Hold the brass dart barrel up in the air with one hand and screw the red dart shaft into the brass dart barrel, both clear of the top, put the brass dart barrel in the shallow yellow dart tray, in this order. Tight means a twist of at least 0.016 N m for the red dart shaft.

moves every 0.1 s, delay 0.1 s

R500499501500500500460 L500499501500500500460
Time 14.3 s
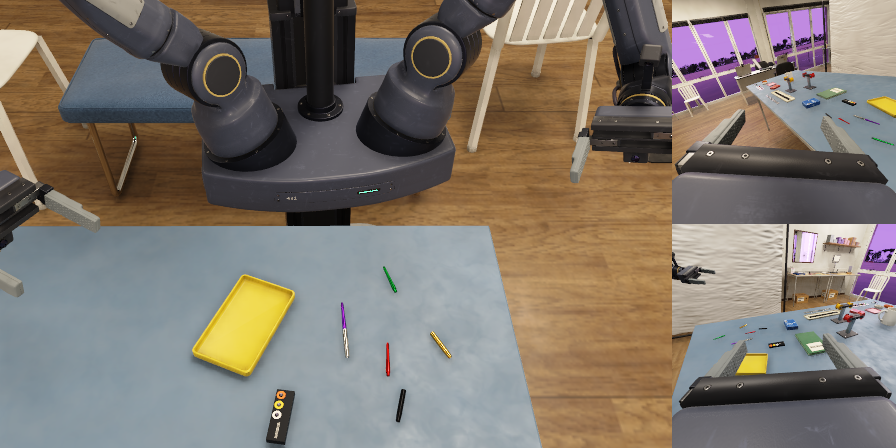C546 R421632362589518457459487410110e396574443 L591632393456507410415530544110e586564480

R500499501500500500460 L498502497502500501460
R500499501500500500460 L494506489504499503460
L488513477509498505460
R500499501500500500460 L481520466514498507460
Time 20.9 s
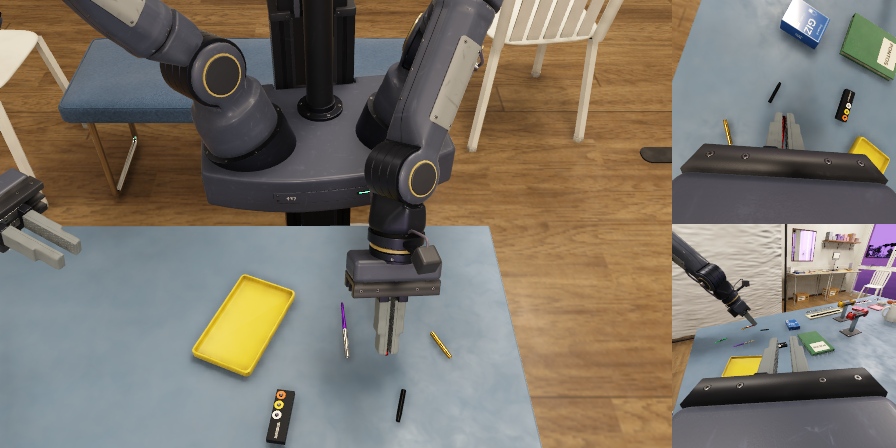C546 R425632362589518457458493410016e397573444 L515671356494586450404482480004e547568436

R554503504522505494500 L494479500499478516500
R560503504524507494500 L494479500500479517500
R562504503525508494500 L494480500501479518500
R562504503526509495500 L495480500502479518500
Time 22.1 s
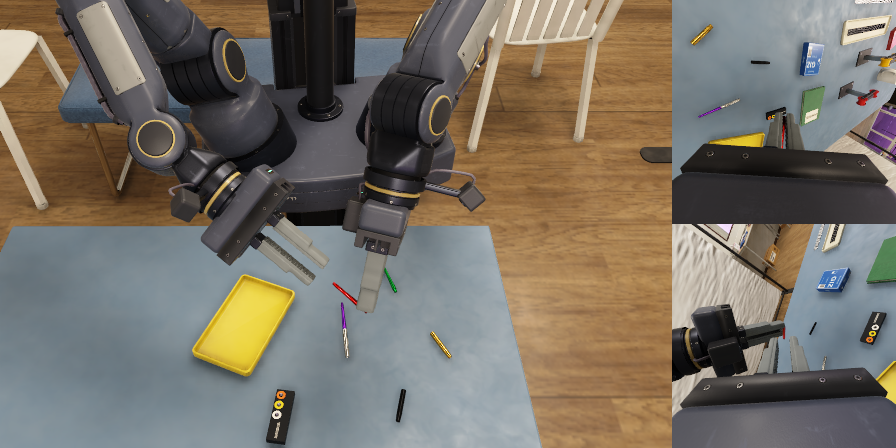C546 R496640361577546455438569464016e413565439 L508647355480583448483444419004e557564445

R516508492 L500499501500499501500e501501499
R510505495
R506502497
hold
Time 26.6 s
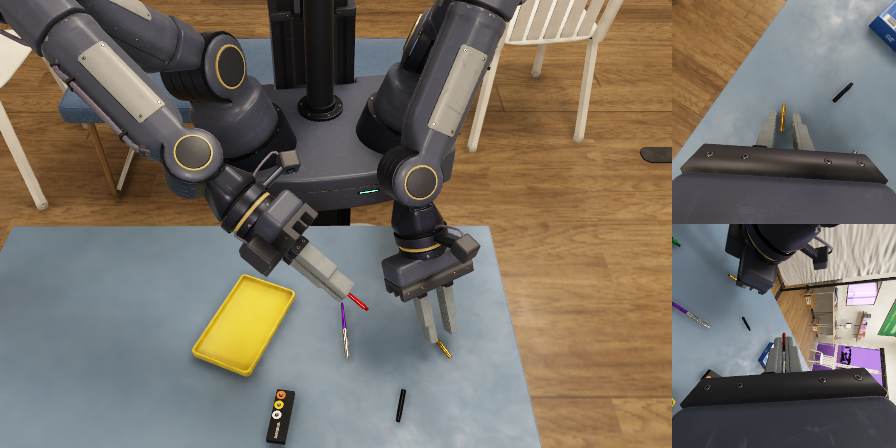C546 R502644357577546455540411478003e403579425 L536681367523588458412500452021e551570435

hold
R500500501500500500500
hold
hold
R501499501 L502504499500501500500
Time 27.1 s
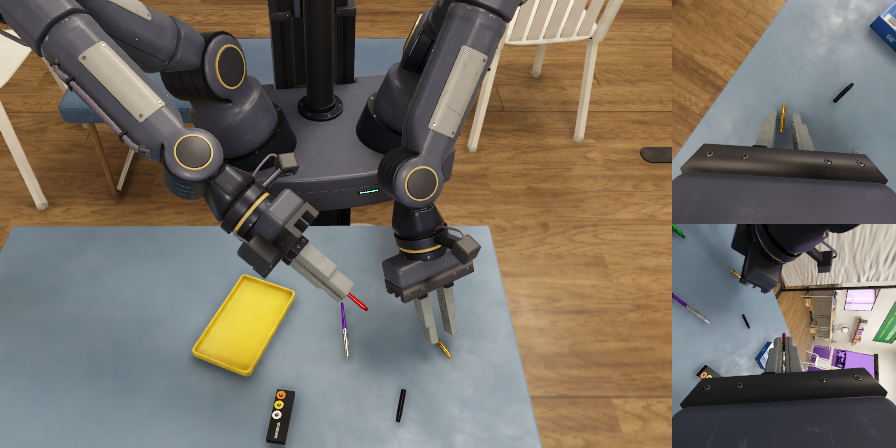C546 R502644357577546455542411480003e402579425 L536681367523588458412500452021e551570435

L504508498
L503509498500501499500
R500499501 L501507499
L500505500
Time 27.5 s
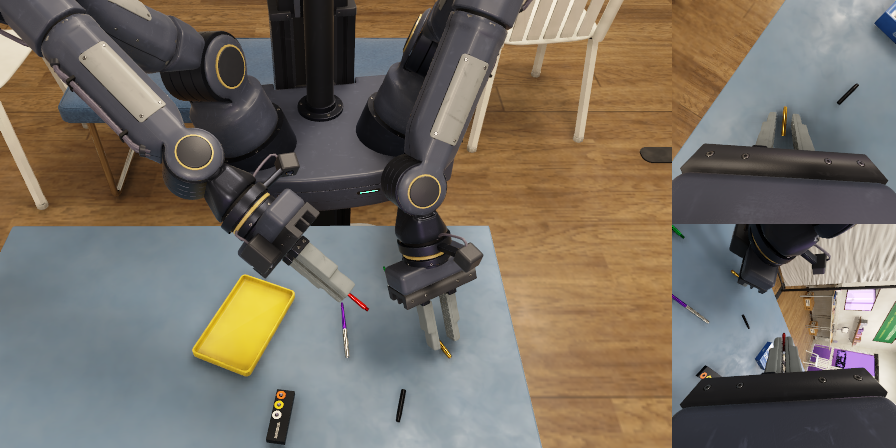C546 R503644357577546455542411480003e403579425 L537684366523588458412500453021e550571433

L501503501
hold
hold
L500500501500500500478
hold
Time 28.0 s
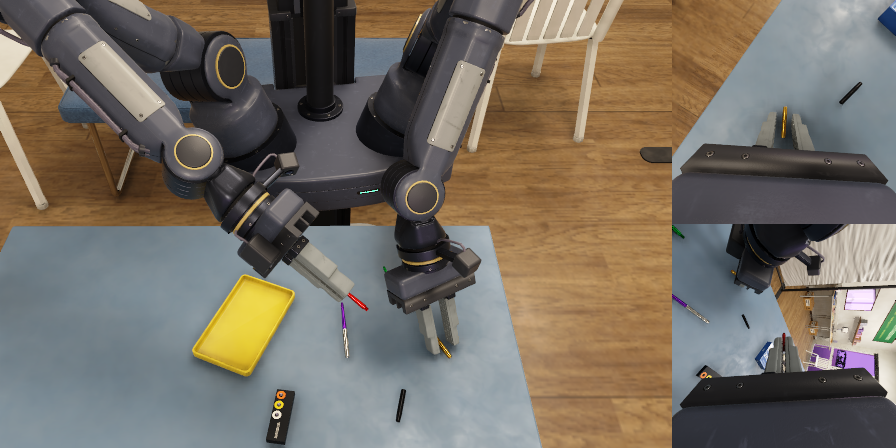C546 R502644357577546455542411480003e403579425 L537685366523588458412500453021e550572432

hold
hold
hold
hold
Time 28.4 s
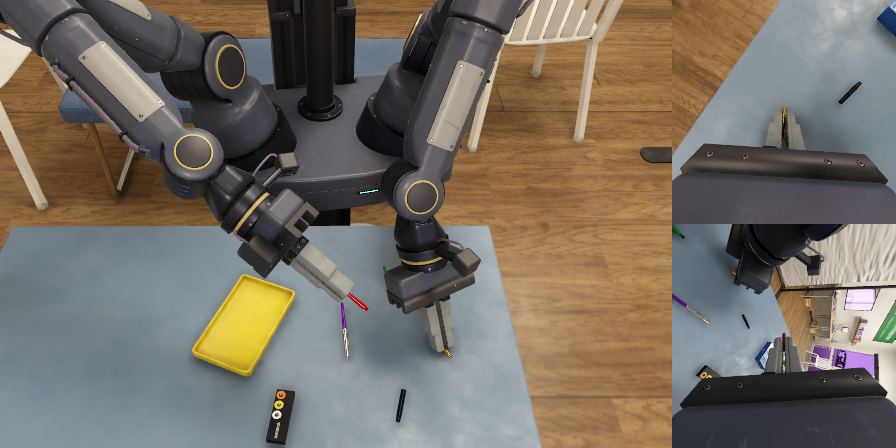C546 R502644357577546455542411480003e403579425 L536685366523588458412500453005e550572432

R500499501497499502500 L501499501
R500499501483491510500 L500493501500499501500
R501499501469482518500 L498486500499498503500
R501500501463477522500 L495475497498495507500
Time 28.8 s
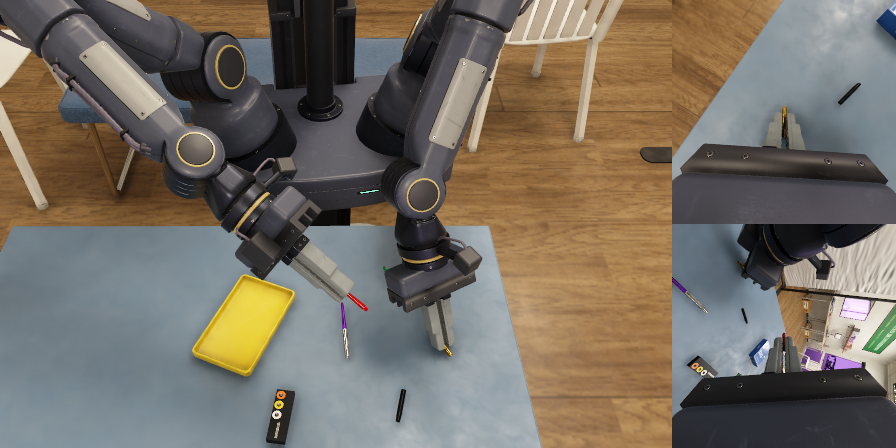C546 R502644357576546455552414500003e402580425 L536683366522588458412499452005e550572432

R500500501462477523500 L491468494497491512500
R500499501461476523500 L488467492496487517500
R500499501463477522500 L486473490495485520500
R500500501462478523500 L485476487494483522500
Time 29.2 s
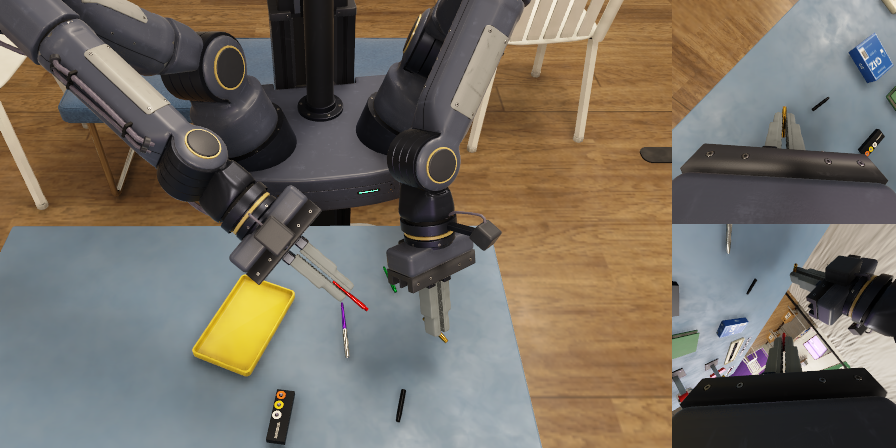C546 R502644357577546455563454562003e400582424 L532671363511589456423479440005e557568439

R501499501462478522500 L485478486495483523500
R501499501461477523500 L485476485496482523500
R500500501462477523500 L484475484497482522500
R500499502462477523500 L483474484499483521500
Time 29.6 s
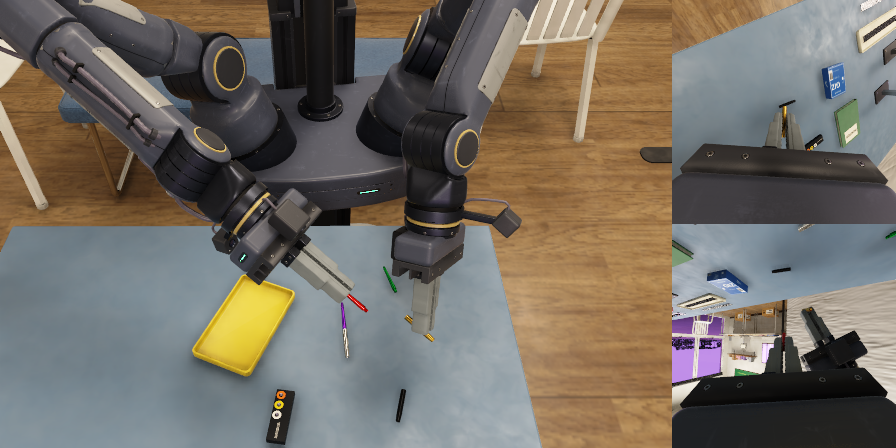C546 R503644357576546455541520589003e399583424 L525661356494586450453453425005e561567442

R500499501462477523500 L484475485500484519500
R500499501461477523500 L484481490500488514500
R500499501462477522500 L484489495500493508500
R500499501462477522500 L487494499500497504500
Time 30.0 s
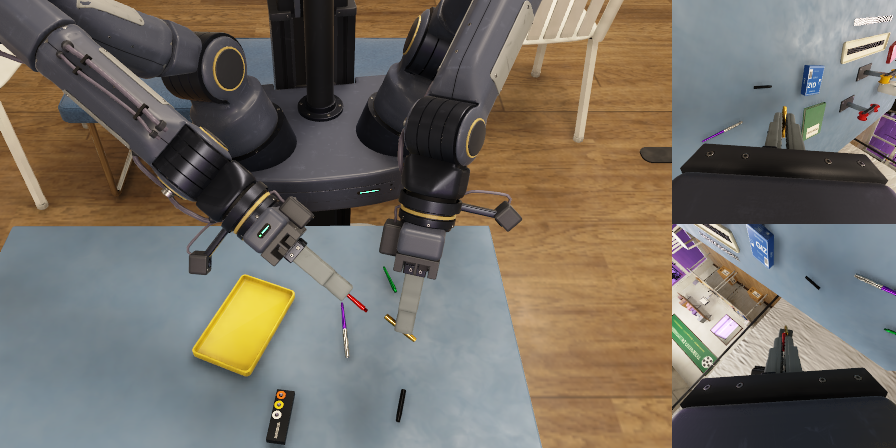C546 R502644357576546455494575566003e398584423 L518652350483583447482445418005e563567442

R500499501462477522500 L492497501
R501500501462477522500 L496499502
R500500501462478522500
R500499501461477523500
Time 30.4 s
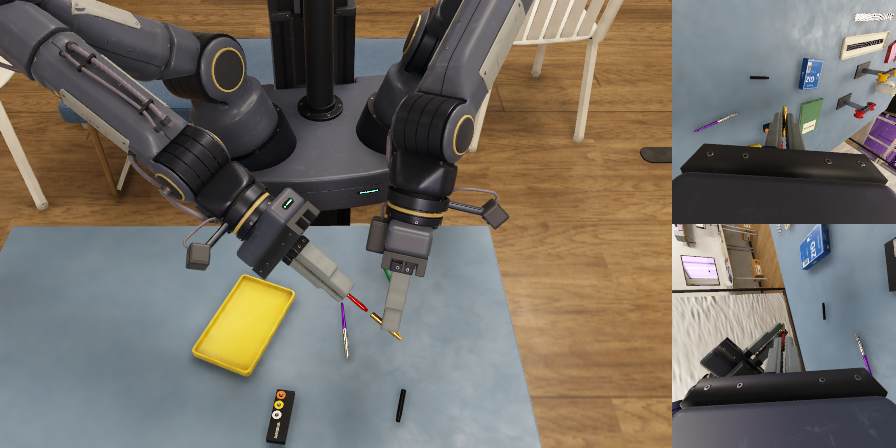C546 R502644357577546455452587506003e396587422 L515651350483583447485445418005e561567442

R501499501463477523500
R500499500462477523500e496508496
R500499501461477523500
R501499502461477522500
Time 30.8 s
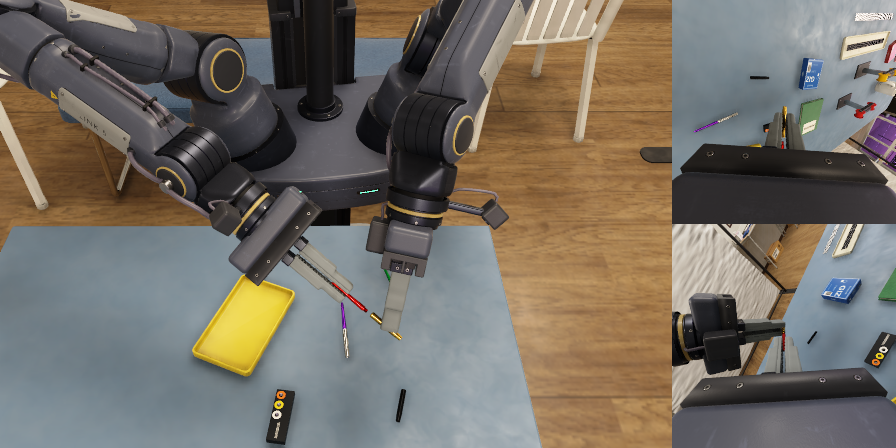C546 R502644357576546455436552444003e394591421 L515651350483583447485445418005e561567442

R501500501464478521500
R500500501478487513500
R500499501493496504500
hold
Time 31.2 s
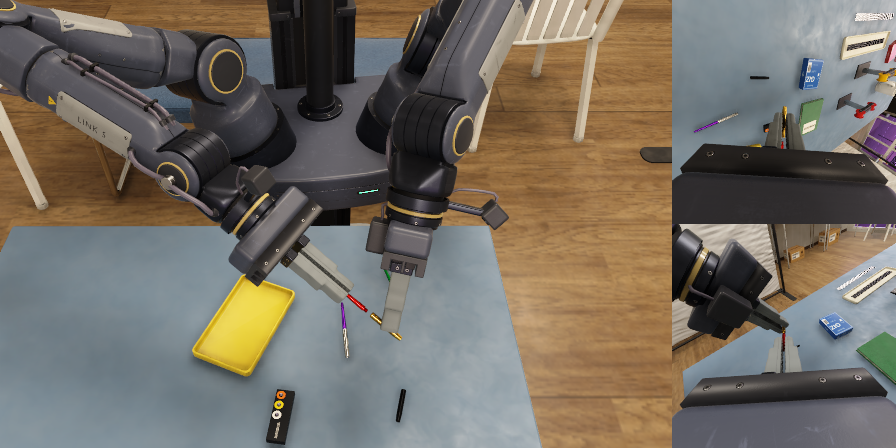C546 R502644357577546455446507416003e391595420 L515651350483583447485445418005e561567442

R501499501500500500500
hold
R502500500
R503501500
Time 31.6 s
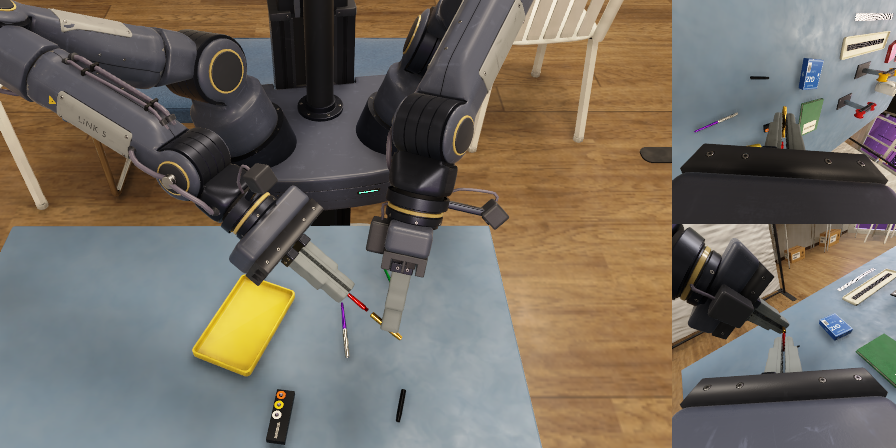C546 R502644357577546455447506416003e391595419 L515651350483583447485445418005e561567442

R503501500
R502500500
R502500500
hold
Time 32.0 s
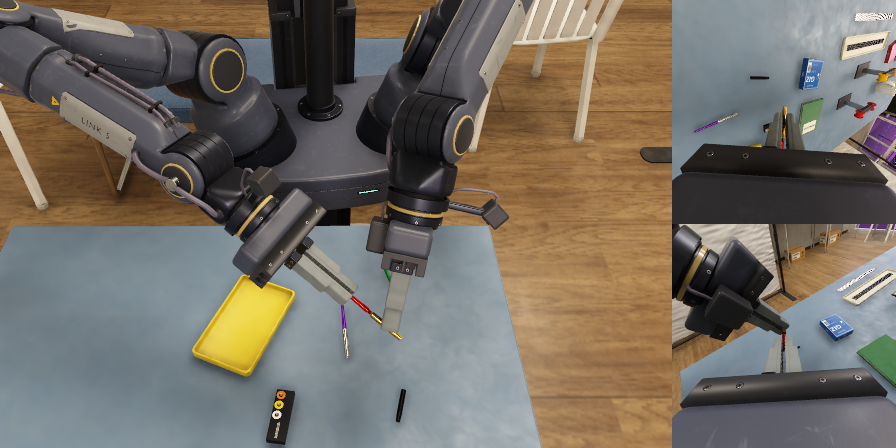C546 R503644357577546455447507416003e392595419 L515651350483583447485445418005e561567442

R501500501
R501500501
hold
R501500501
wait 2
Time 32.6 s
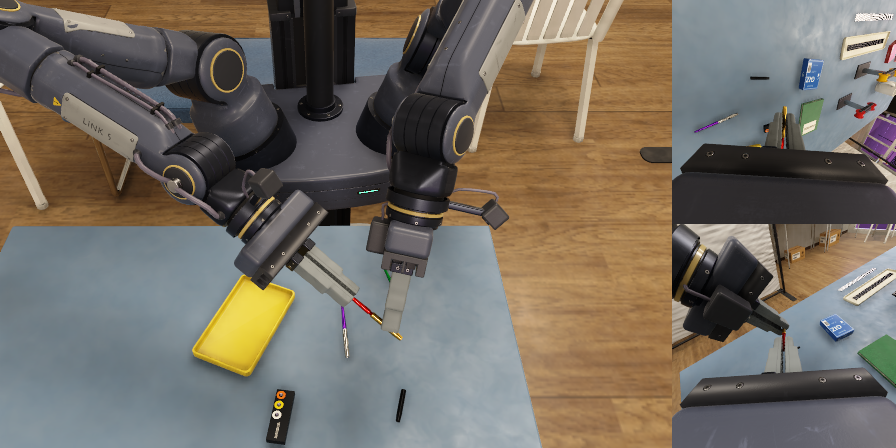C546 R504645356577546455447507416003e393595418 L515651350483583447485445418005e561567442

hold
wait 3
R502500501517510490500
R502500502534521480500
R502499502541525476500
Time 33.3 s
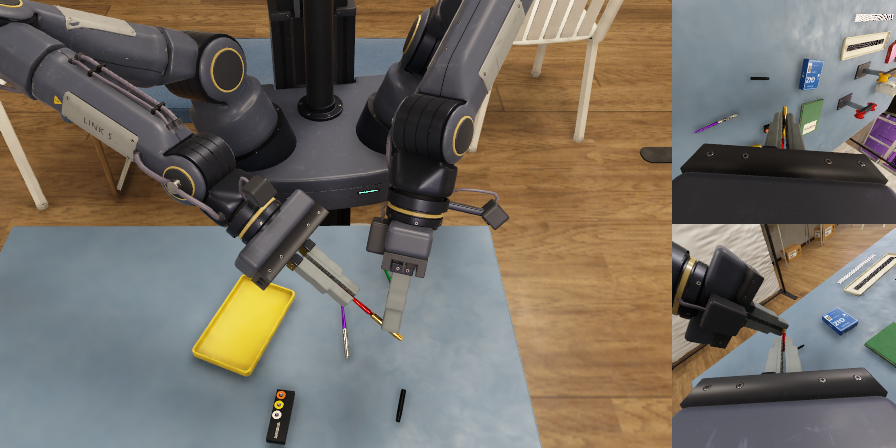C546 R504645356577546455440526424003e394593419 L515651350483583447485445418005e561567442

R502499502542525475500
R501500501542524475500
R501499501540524476500
R502499501540524476500
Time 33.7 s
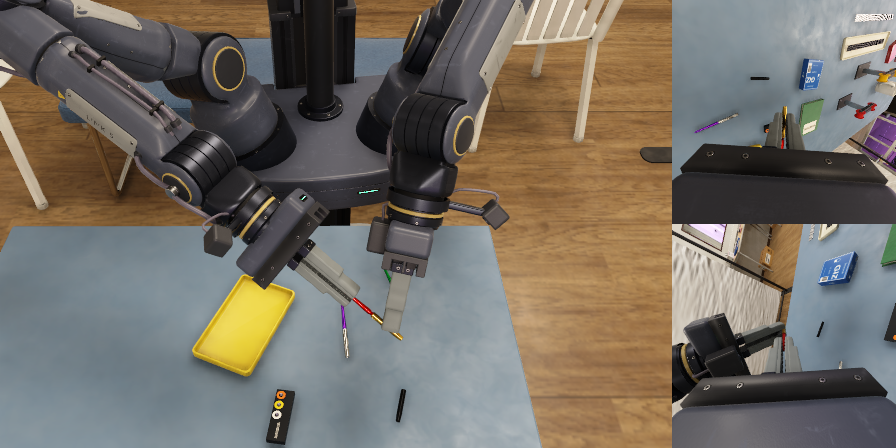C546 R504645357577546455443580483003e397588420 L515651350483583447485445418005e561567442

R502499501541525476500
R502499501541524476500
R501499501542524476500
R501499501542524476500
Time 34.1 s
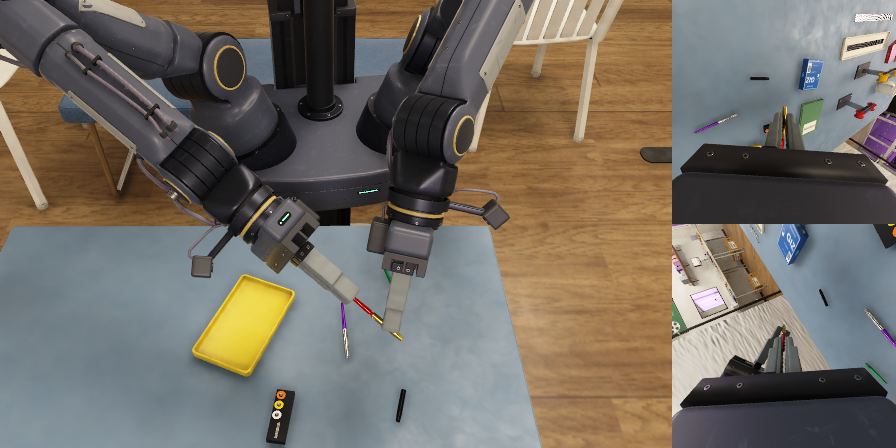C546 R504645357577546455481583553003e399585421 L515651350483583447485445418005e561567442

R502500501540524476500
R502500501540524476500
R501500501541525476500
R501499501541524476500
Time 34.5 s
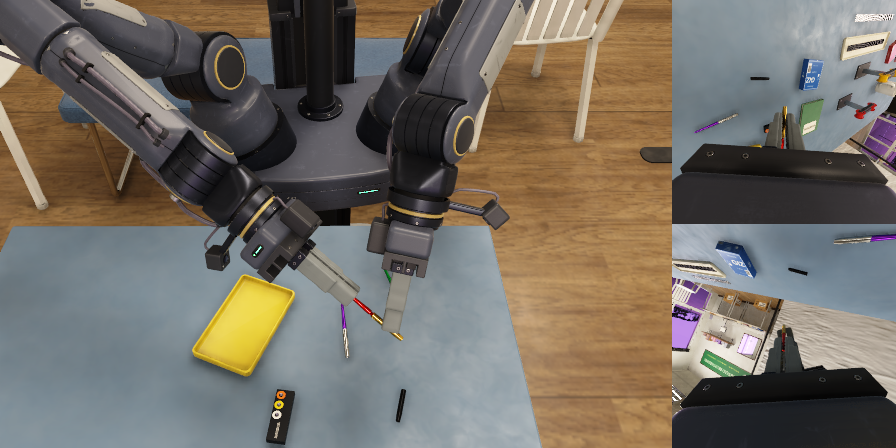C546 R504645356577546455532534588003e400584422 L515651350483583447485445418005e561567442

R501499501541524476500
R501500500540524476500
R501500500540524476500
R501500501541524475500
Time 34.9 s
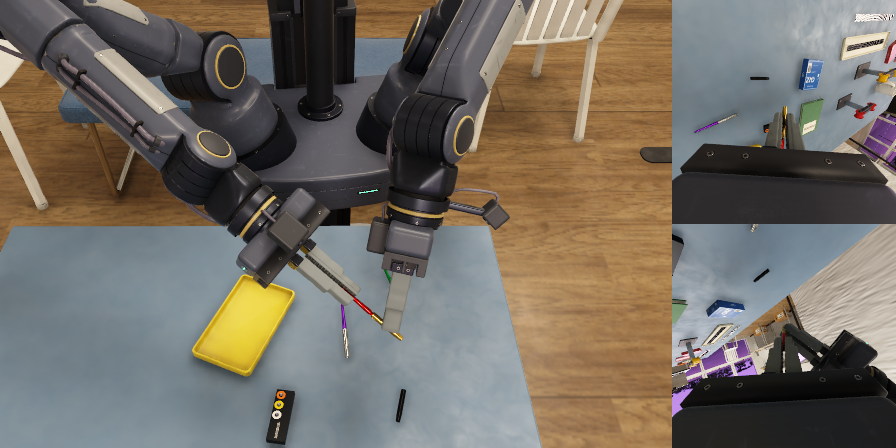C546 R504645356576546455563464569003e401583422 L515651350483583447485445418005e561567442

R501500501541524476500
R501500501541524476500
R502500501541524475500
R501500501540524476500
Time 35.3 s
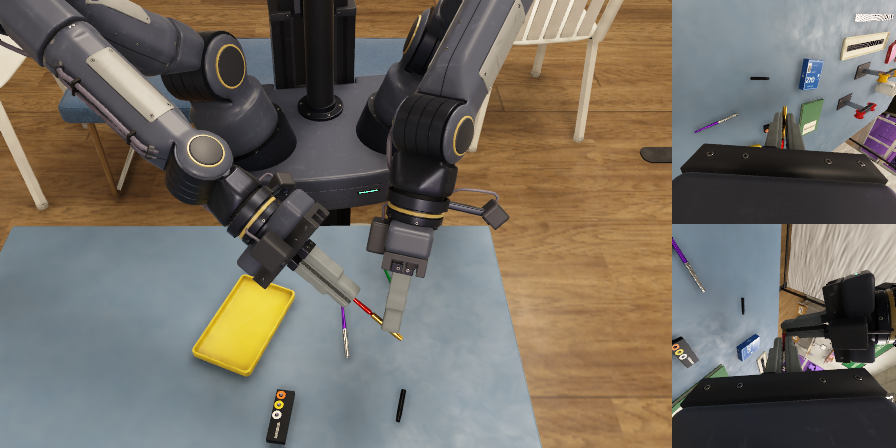C546 R504645356576546455554416506003e402582423 L515651350483583447485445418005e561567442

R501500501541524476500
R502500501541524476500
R502500501541525475500
R501500502541525475500e511492502
